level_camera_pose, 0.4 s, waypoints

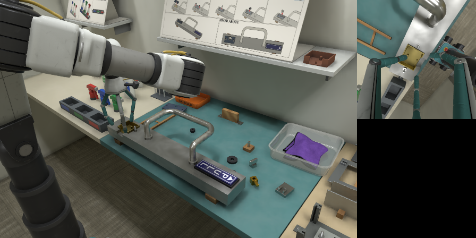R -262 578 938, 1 100 0, -69 1 -73, 77, tips 0 -37 200, 43 25 200, -43 25 200. Base. Camera 672, -4 52 85, 100 8 0
R435644485501600500431501427077t500500500i500500500m500500500 B500500500

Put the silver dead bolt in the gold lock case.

R435644485501600500431501427067t500516500
